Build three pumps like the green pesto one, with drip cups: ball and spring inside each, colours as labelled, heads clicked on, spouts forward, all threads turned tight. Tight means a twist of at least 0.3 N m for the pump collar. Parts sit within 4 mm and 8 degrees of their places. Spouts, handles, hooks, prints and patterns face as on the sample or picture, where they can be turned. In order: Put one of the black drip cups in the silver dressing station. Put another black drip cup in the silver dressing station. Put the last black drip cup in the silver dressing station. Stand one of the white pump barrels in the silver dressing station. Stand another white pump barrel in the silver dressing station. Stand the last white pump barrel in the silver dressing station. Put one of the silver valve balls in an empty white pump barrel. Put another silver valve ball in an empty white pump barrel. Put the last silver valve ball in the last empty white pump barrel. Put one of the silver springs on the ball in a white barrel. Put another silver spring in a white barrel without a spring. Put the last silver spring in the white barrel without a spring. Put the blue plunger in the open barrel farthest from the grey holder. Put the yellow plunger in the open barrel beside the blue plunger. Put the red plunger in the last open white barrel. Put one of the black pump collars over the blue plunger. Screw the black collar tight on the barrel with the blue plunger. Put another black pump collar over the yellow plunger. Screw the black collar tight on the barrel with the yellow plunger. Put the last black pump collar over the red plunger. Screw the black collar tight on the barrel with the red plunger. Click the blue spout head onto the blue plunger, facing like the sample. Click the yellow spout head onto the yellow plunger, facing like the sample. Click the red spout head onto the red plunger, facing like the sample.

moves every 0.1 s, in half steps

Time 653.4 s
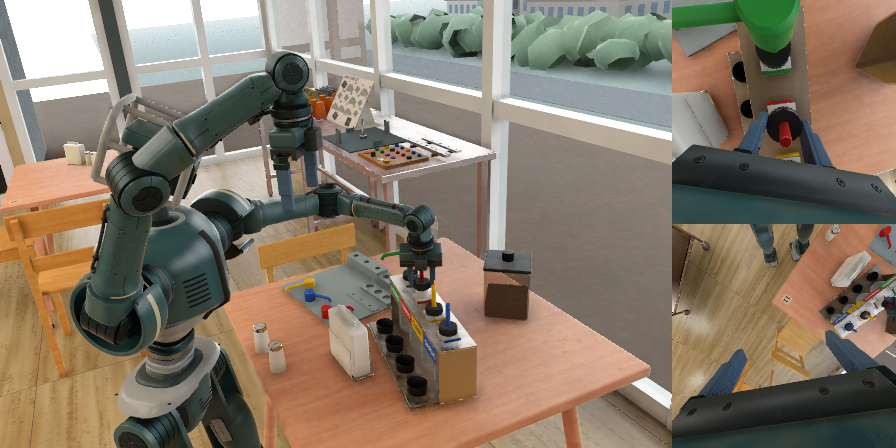C523 R477590493499600500531500595110e414570472 L543700603502598520599500487044e482645638

L500522500
L500514500
L500510500
hold
hold
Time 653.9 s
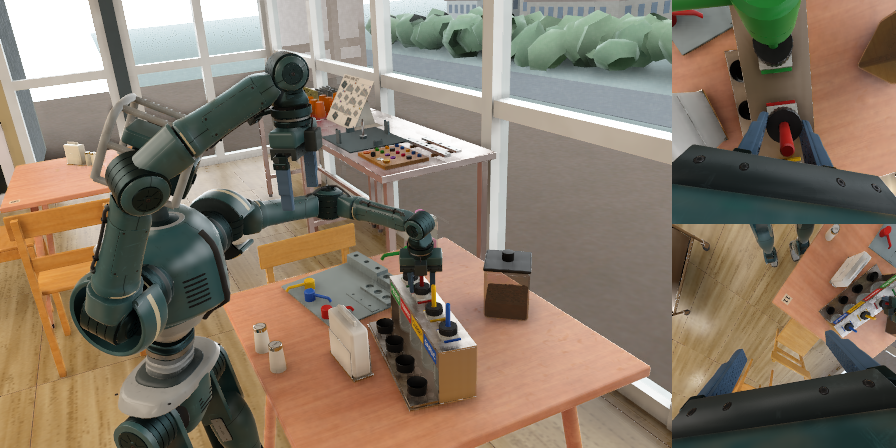C523 R477590493499600500531500595110e414570472 L543703603503598520599500487044e482646638

L500502500500498500515
hold
L500500500500500500500
hold
hold
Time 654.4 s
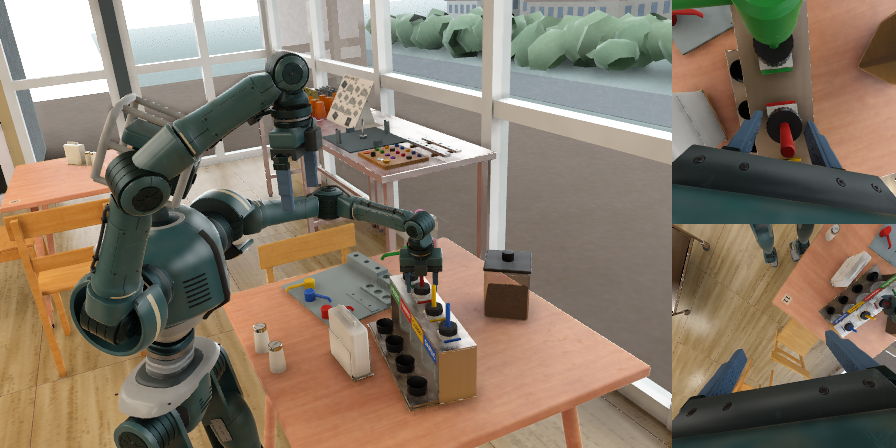C523 R477590493499600500531500595110e414570472 L543703603503598520599500488059e482646638

L500500500494500502500
L500500500488500502500
L500498500480498502500
L499498498474498504500
L499498498478500503500
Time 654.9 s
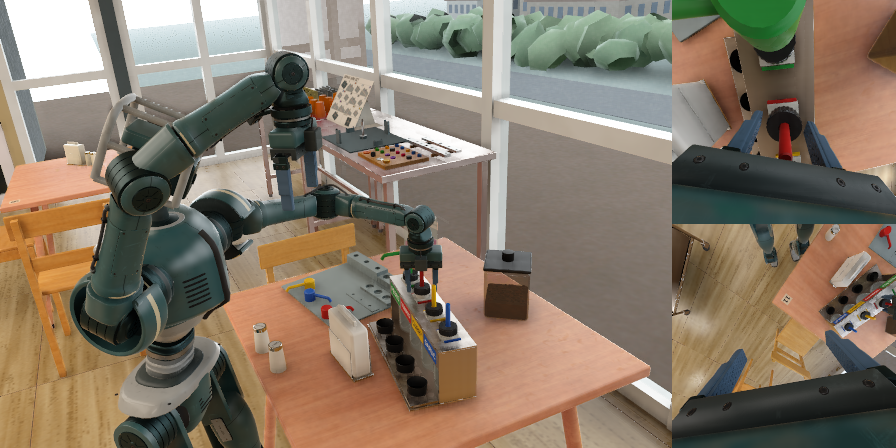C523 R477590493499600500531500595110e414570472 L543703603500600504599500488059e480647641

L500500500484492501496
L499500498492456500500
L500500500498414501500
L499500498500394500500e502496499
L500500500500390500500
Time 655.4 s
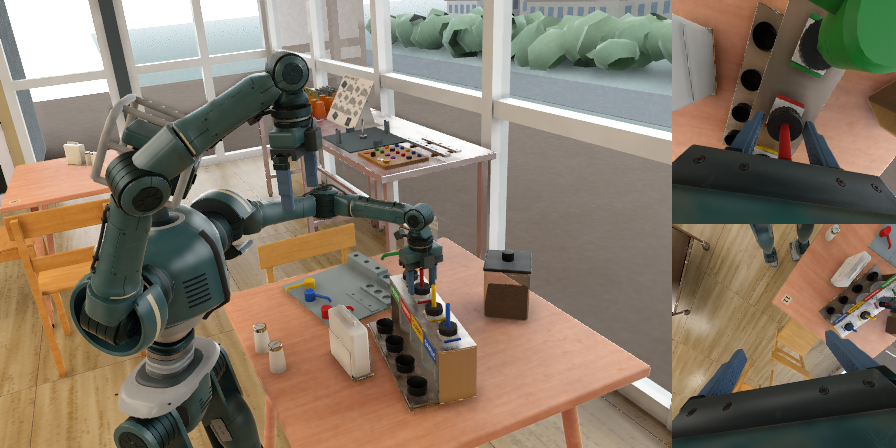C523 R477590493499600500531500595110e414570472 L543703602500600500588500547055e479648642

L500498500500390500500
L500500500500388500500
L500502500500388500500
L500500500500390500500
L500500500499390502500e500496500
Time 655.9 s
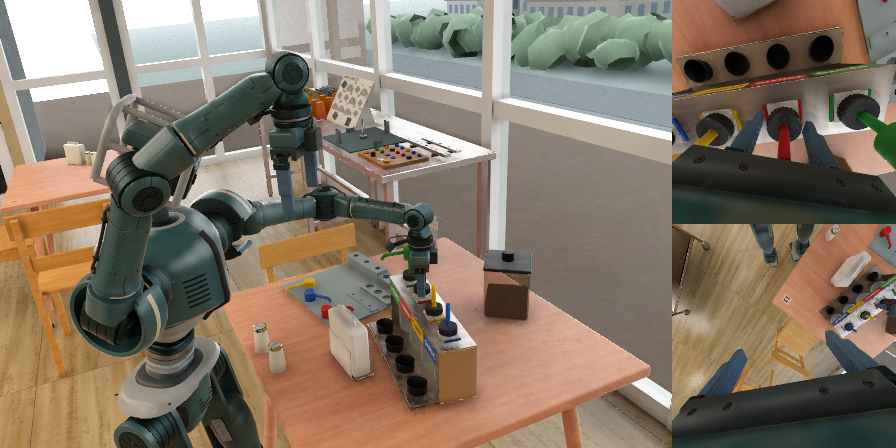C523 R477590493499600500531500595110e414570472 L543703603500600500507500600055e479649642

L500500500498388501500
L501500502500388500500
L500500500500390500500
L500500500501390502500
L500500500501390502500
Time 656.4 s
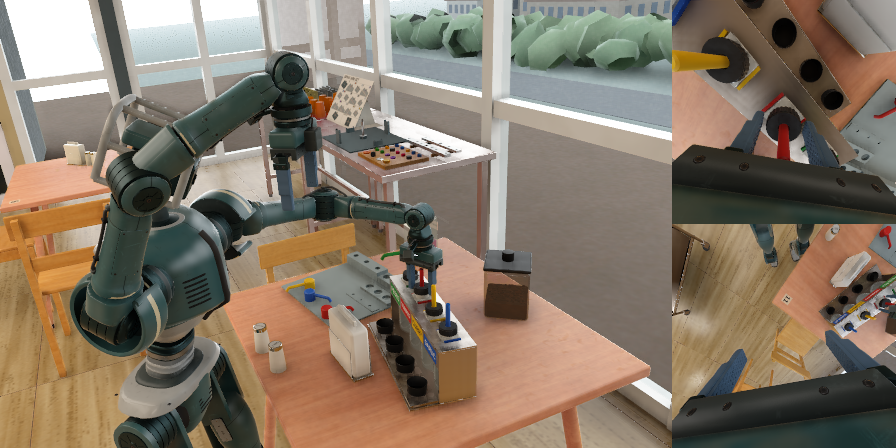C523 R477590493499600500531500595110e414570472 L543703603500600499426500567055e479649642

L500500500500388500500e502498499
L500500500500388500500
L500500500500390500500
L500500500500390500500
L499500498500390500500
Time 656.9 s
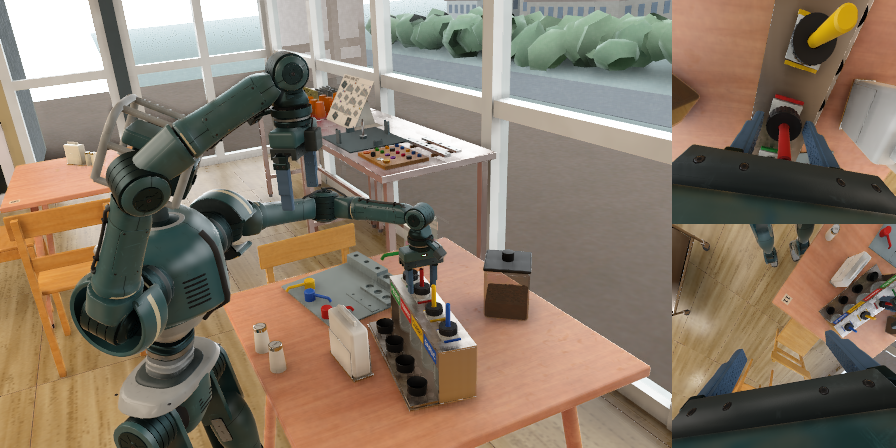C523 R477590493499600500531500595110e414570472 L543703603500600499407500463055e479650642

L500500500500396500500e500500500
L500500500500434500500
L500498500500474500500
L500500500
L500500500500500500487
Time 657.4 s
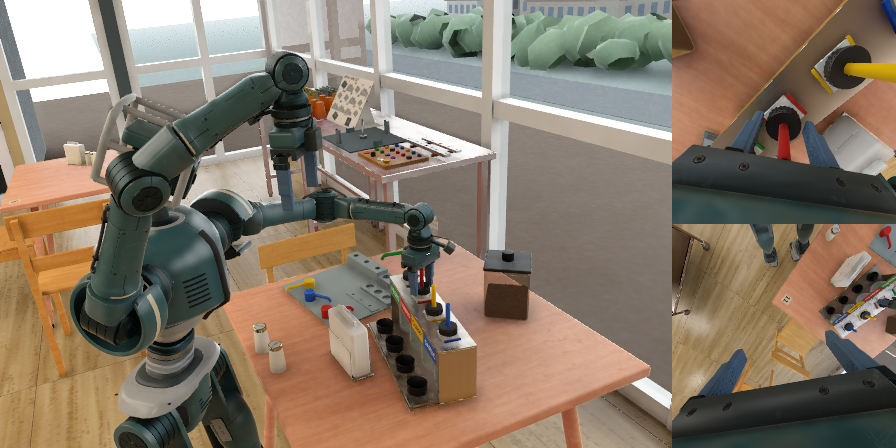C523 R477590493499600500531500595110e414570472 L543703603500600499429499430055e479650642

hold
hold
hold
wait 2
L500500500500544500500
L500500500500588500500
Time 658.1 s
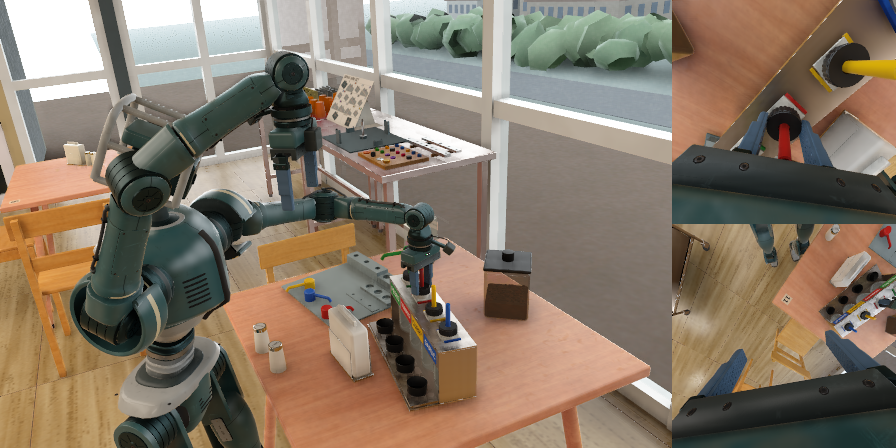C523 R477590493499600500531500595110e414570472 L543703603500600499421499438044e479650642

L500500500500608500500
L501500502500608500500
L501500502499608498500e502490501
L500502500499610498500
L500502500500610500500
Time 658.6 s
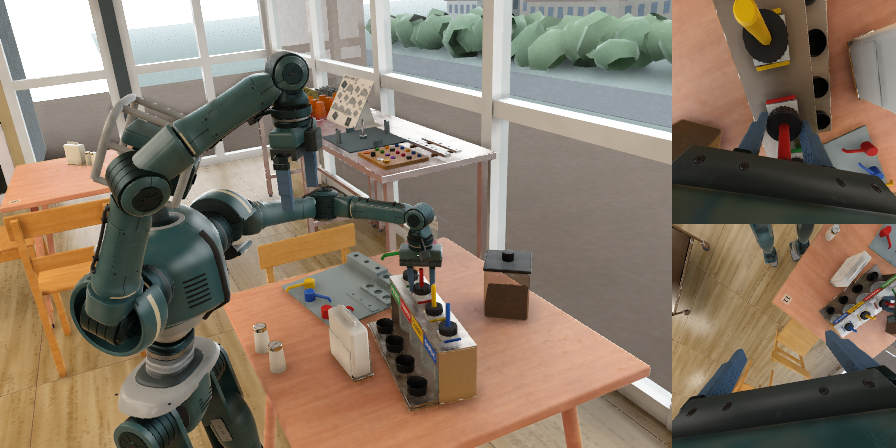C523 R477590493499600500531500595110e414570472 L543703602500600499405500531044e479649642

L500502500500608500500
L500502500500608500500
L500502500500610500500
L500502500500610500500e502492499
L500502500499608498500
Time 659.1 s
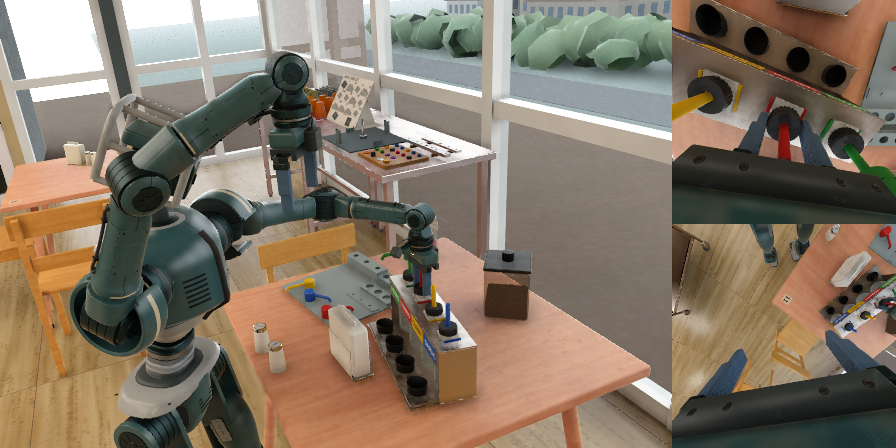C523 R477590493499600500531500595110e414570472 L543703602499600499474501597044e479649642

L500502500499608498500
L500502500500610500500
L500502500500610500500
L498502501500608500500
L498502501500608500500e499494502
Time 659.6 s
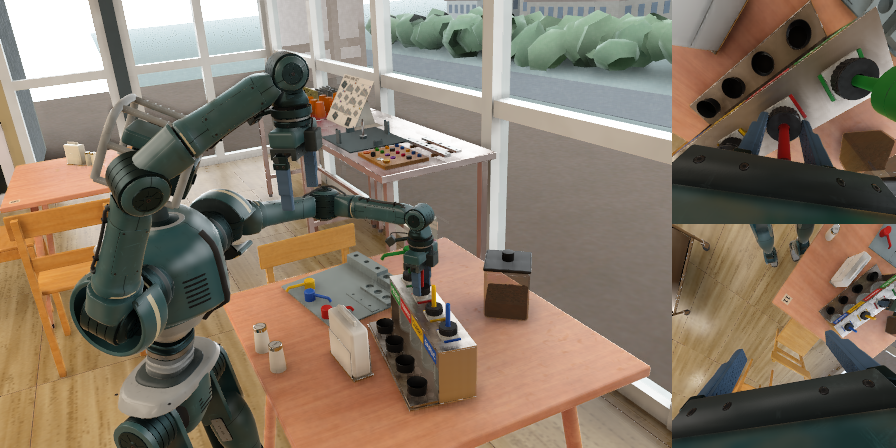C523 R477590493499600500531500595110e414570472 L543703602500600499566501575044e479648642

L500502500500608500500
L501502502500610500500
L501502502500610500500
L501502502500608500500
L501502502500608500500e502494499
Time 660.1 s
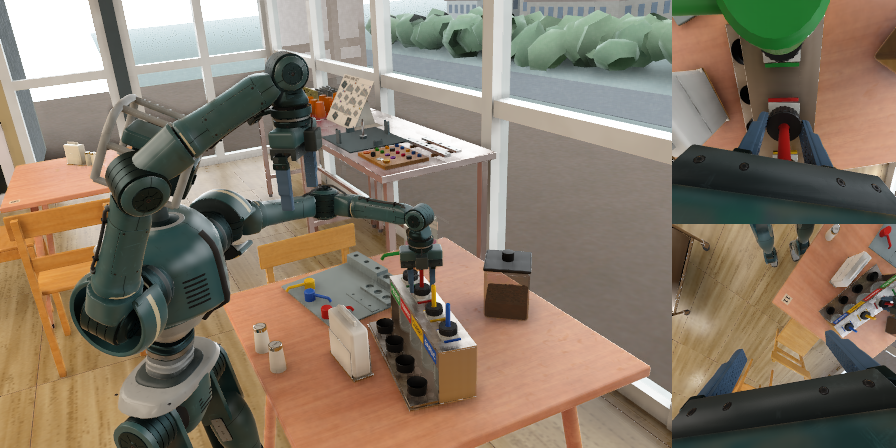C523 R477590493499600500531500595110e414570472 L543703602500600499599500486044e479648642

L501502502500608500500
L501502502500608500500
L501502502500610500500
L500502500500610500500
L500502500500608500500e500496500
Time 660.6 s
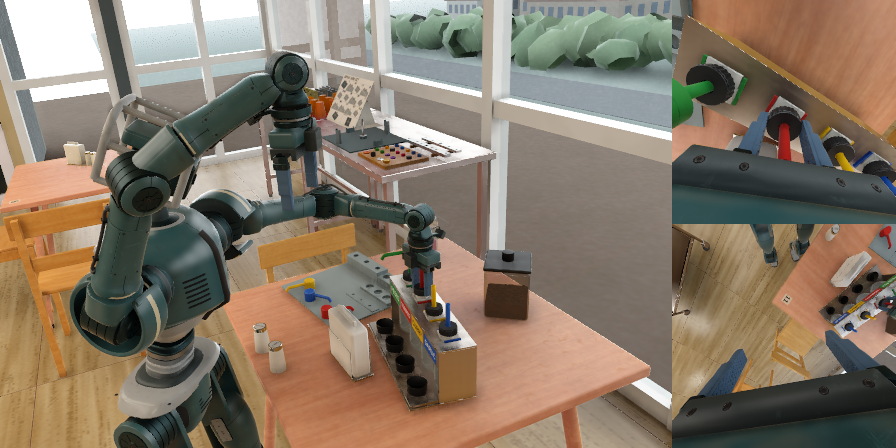C523 R477590493499600500531500595110e414570472 L543703602500600499542499409044e479647642

L500502500500608500500
L501502502499610498500
L501502502500602500511
L500500500500564500500
L499500498500526500500
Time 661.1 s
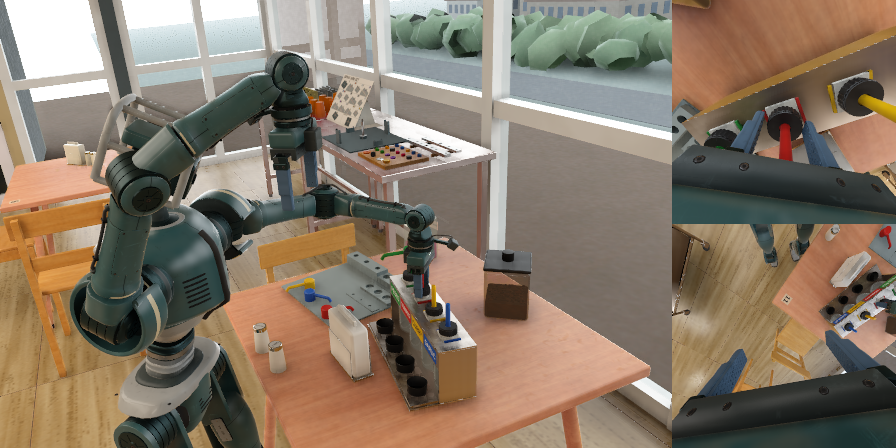C523 R477590493499600500531500595110e414570472 L543704603500600499459499409055e479647642

hold
L500500500500492500500
L500500500500454500500e502494499
L500500500500416500500
L500498500500396500500
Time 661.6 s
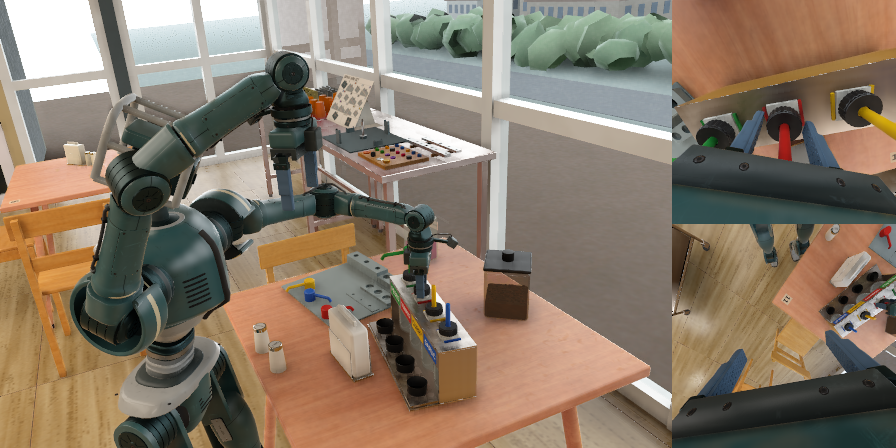C523 R477590493499600500531500595110e414570472 L543704603500600499486499401055e479646642

L500498500500392500500
L500500500500392500500
L500502500500392500500e502498499
L500500500500390500500
L500498500500390500500
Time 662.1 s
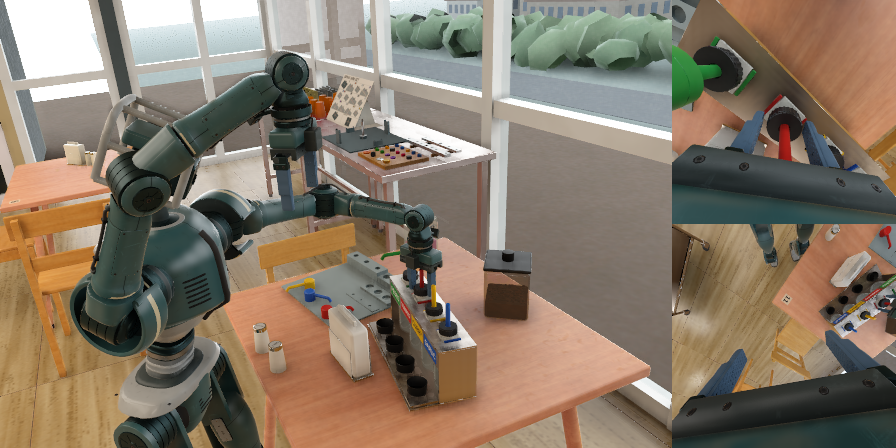C523 R477590493499600500531500595110e414570472 L543703603500600499575499434055e479647642

L500500500501392502500
L500502500501392502500
L500500500500392500500e500500500
L500500500500390500500
L500498500500390500500
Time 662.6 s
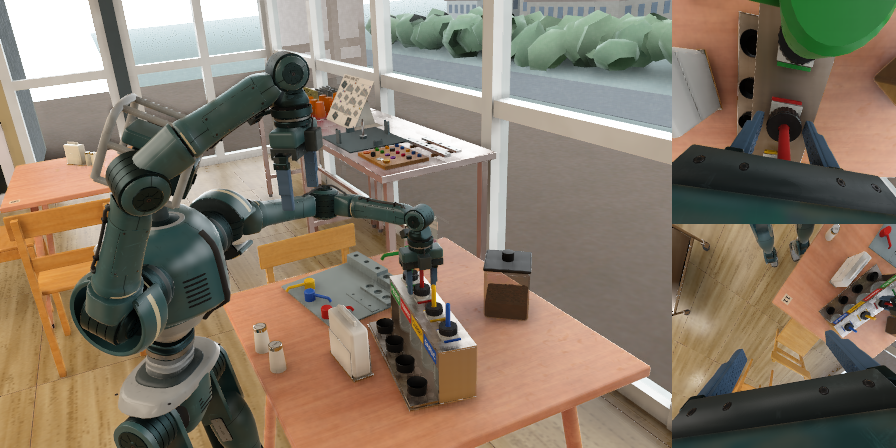C523 R477590493499600500531500595110e414570472 L543703603500600499596500526055e479648642

L500500500500392500500
L500500500500392500500e502498499
L500502500500392500500
L500500500500390500500
L500500500500392500500
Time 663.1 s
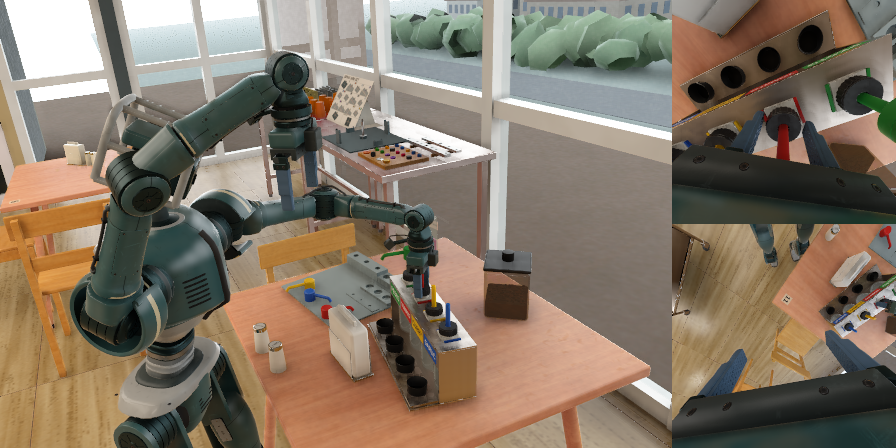C523 R477590493499600500531500595110e414570472 L543704603500600500540500592055e479648642

L500500500500392500500e500500500
L500500500498392501500
L500500500498390501500
L500500500501390502500
L500500500501392502500e500496500
